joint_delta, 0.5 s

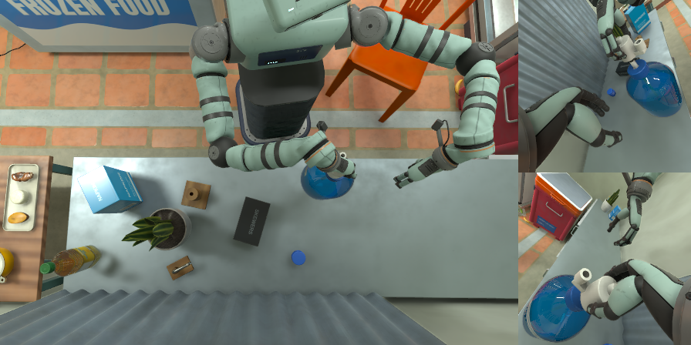R joints 90 21 -37 94 103 -111 53, 487 92 1053, -1 -1 -100, 48 88 -1, 40, tips 13 13 104, 18 66 105, 2 66 105. L joints 76 82 -39 96 138 -89 4, 531 279 1060, 0 0 -100, -54 84 0, 40, tips 13 -13 105, 18 -66 106, 4 -66 105. Torso joints 186. Base. Camera 574 -143 1941, -12 1 -99, 14 99 -1

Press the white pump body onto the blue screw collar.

R509472497470481516473485t504539485i499474493m501483495 L500500500500500500500501t500500500 B500500500
